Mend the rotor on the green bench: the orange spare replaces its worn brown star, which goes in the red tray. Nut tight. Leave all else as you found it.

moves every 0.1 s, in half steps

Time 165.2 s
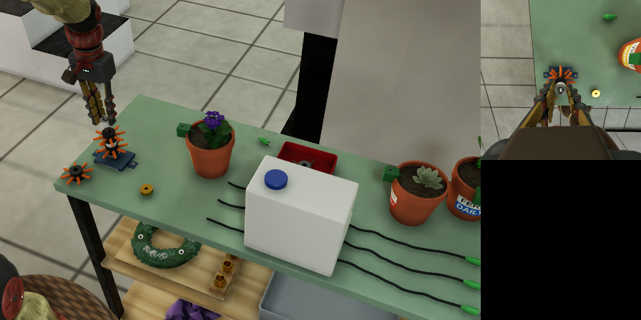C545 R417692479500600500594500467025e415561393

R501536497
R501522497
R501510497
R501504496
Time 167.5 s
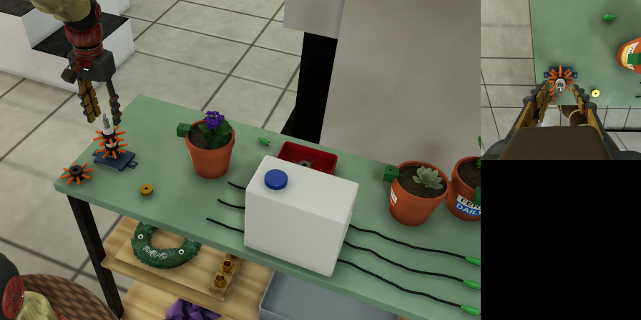C545 R417687479500600500594500467052e414560391

R461438469
R435464451
R421488440
R423514441
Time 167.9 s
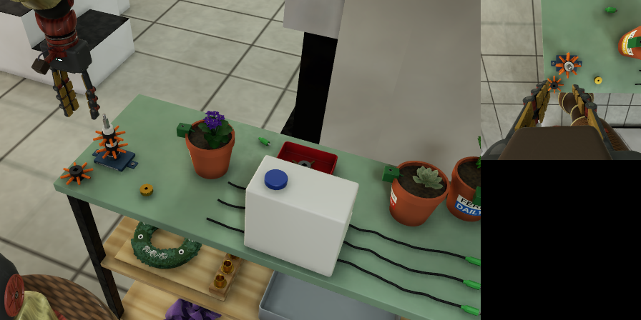C545 R405679470500600501594500467052e409553382

R440550452
R461578468
R481594483
R495594493
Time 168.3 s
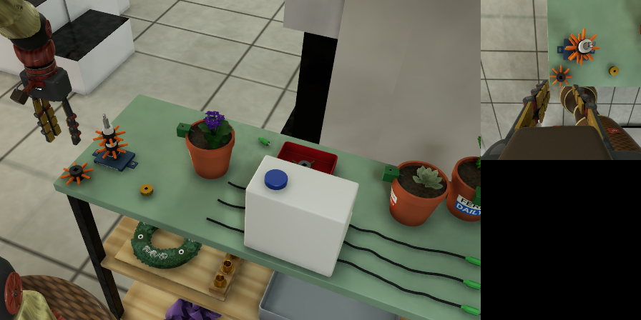C545 R395694463500600500594500467052e405557385

R502582495
R502558495
R501532496
R501512496
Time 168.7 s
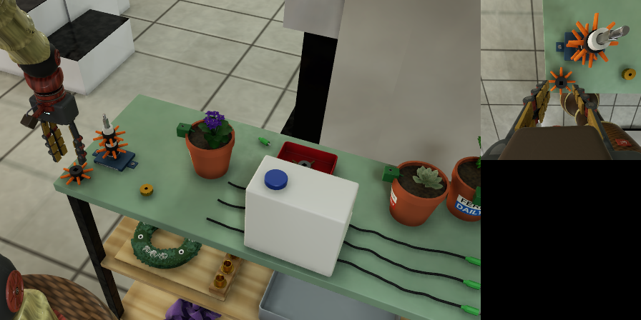C545 R395708463500600500594500467052e404563391

R501502497
hold
hold
hold
hold
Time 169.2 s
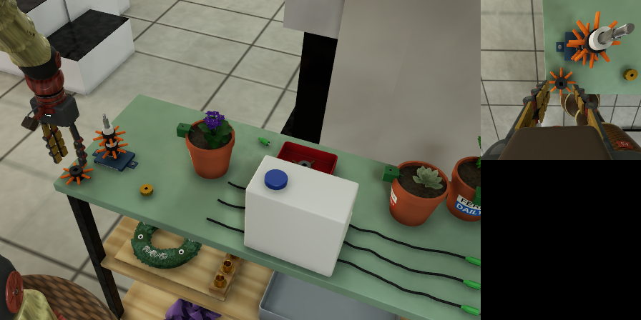C545 R395709463500600500594500467052e404564392

R501512497
R501528497
R501534497
R503528497
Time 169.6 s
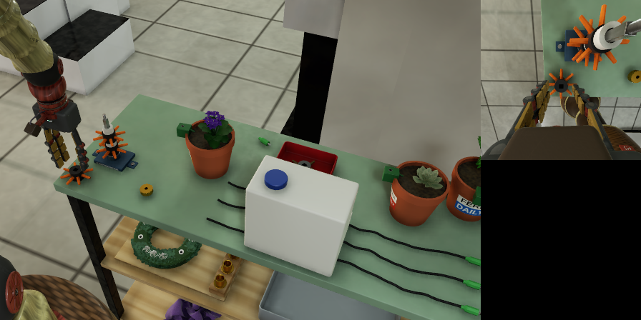C545 R395715463500600500594500467052e404567395

R503518497
R501510496
R499504496
hold
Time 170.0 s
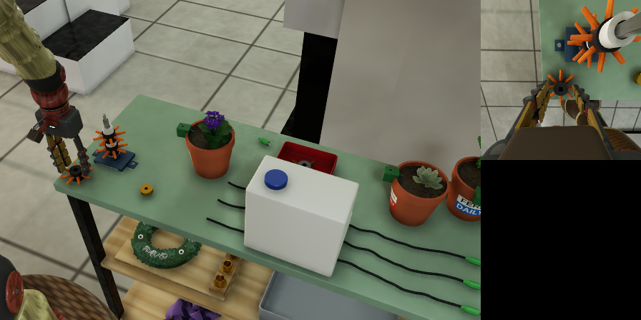C545 R395718463500600500594500467052e404568396

hold
hold
R501496497500500500476
hold
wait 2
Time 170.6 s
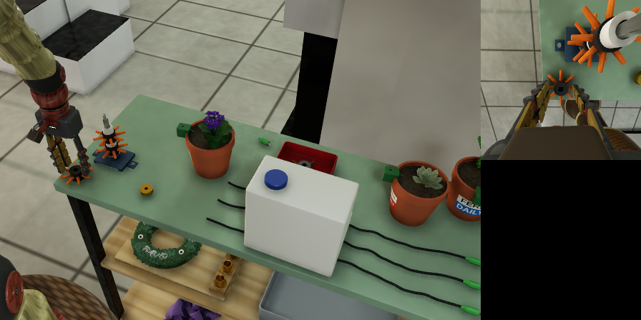C545 R395718463500600500594500467049e404569396

hold
hold
hold
hold
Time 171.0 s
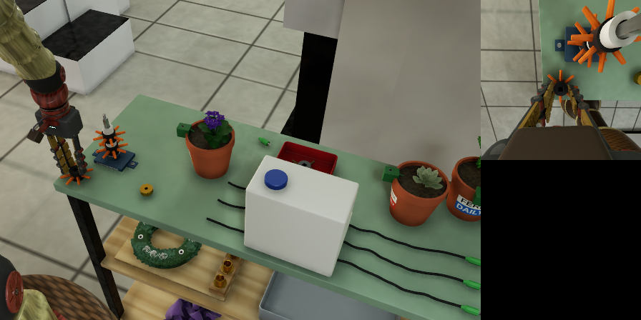C545 R395718463500600500594500467032e404569396

hold
R501496497502500499495
R501484497
R501460497500500500500
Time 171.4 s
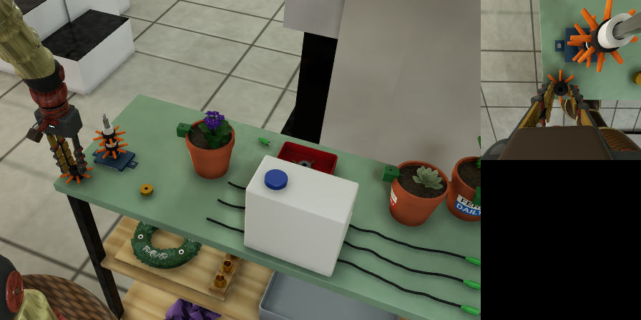C545 R395716463500600501594500467032e404568396

R501430497
R501406497
R501394497
R499388498
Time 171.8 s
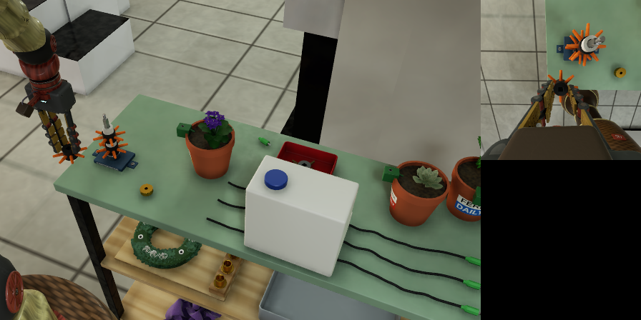C545 R396696463500600501594500467032e405558386

R503390501
R509390507
R530406519
R556430537
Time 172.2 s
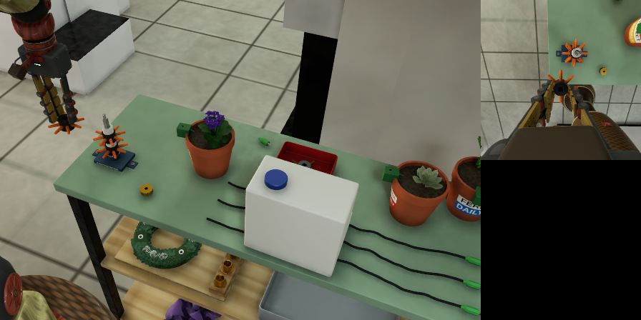C545 R400675466500600501594500467032e407550377

R575458554
R581482560
R569504549
R544520529
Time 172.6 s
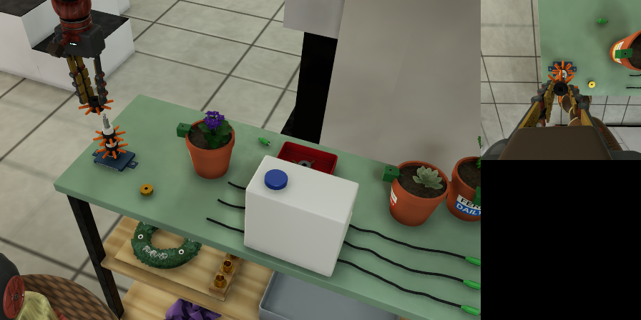C545 R415673478500600499594500467032e413554385

R521522511
R506512500
hold
hold
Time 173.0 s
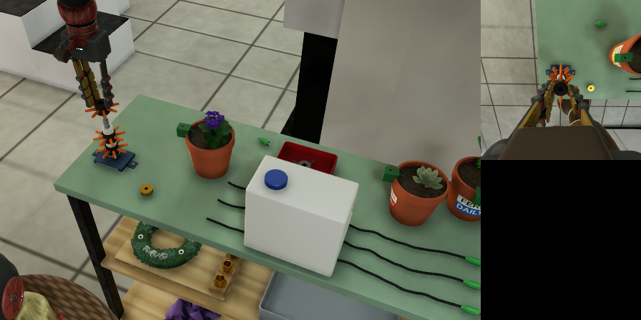C545 R417676479500600500594500467032e414556387

hold
hold
hold
R501504497
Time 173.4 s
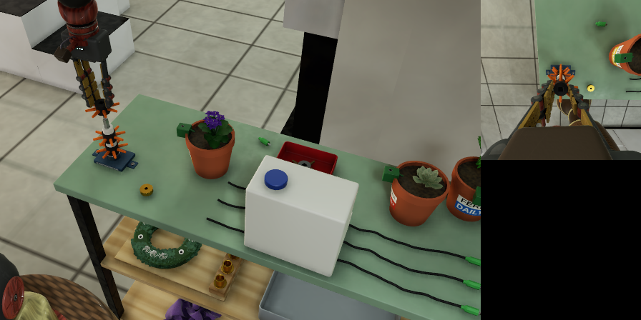C545 R417676479500600500594500467032e414556388

R501514497
R501518497
R501518497
R501518496
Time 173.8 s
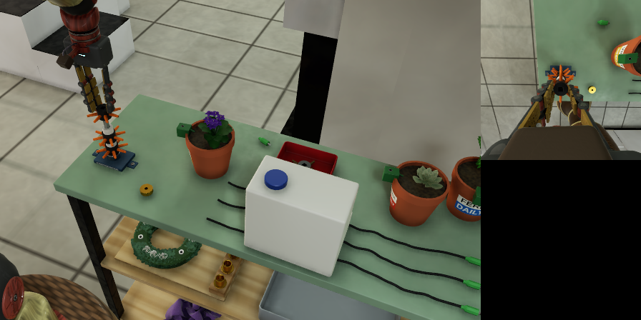C545 R417681480500600500594500467032e414557389

R501518496
R501522496
R501524496
R501522497
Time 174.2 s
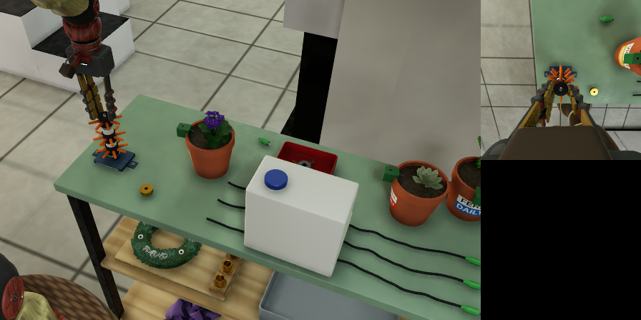C545 R417687479500600500594500467032e414559392

R501516497
R501508497
R501502497
hold
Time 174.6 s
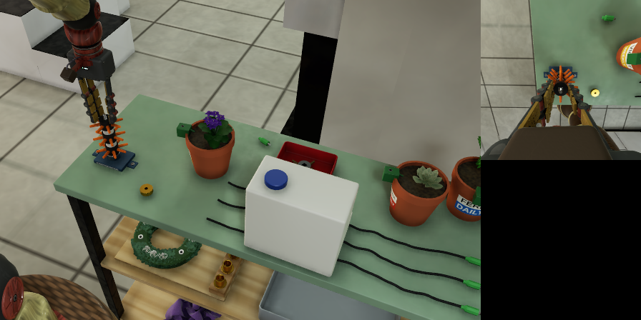C545 R417689479500600500594500467032e414561393

hold
R501496497
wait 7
R501496497500500500518
hold
hold
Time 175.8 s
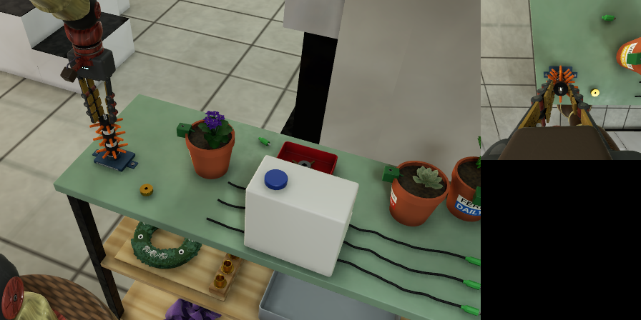C545 R417689479500600500594500467032e414561393

hold
hold
hold
hold
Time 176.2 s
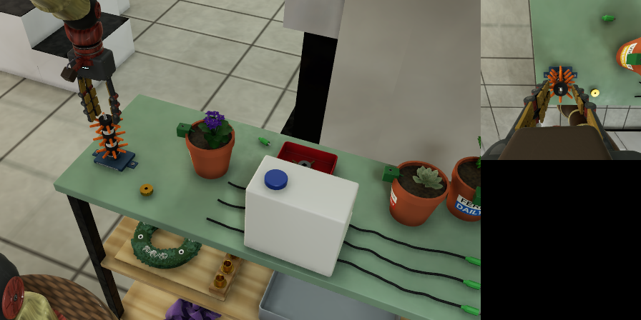C545 R417689480500600500594500467050e414561393

hold
R501494496
R501484496
R499472498
R499460498
